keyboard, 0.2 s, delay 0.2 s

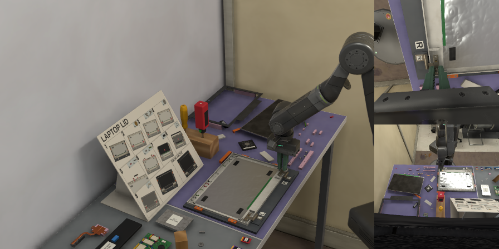R 279 1102 1482, 0 100 0, -84 0 54, 8. Base. Camera 1142, -4 52 86, 100 7 0

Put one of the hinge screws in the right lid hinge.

> x2
